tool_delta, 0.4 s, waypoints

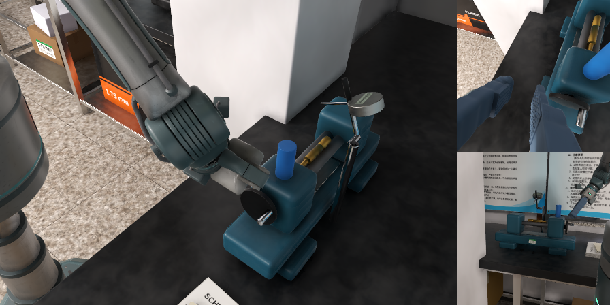R -10 501 500, 15 82 55, 83 19 -52, 30. Camera 1579, 0 68 74, 100 0 0

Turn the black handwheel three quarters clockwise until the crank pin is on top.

R459522488492533496500
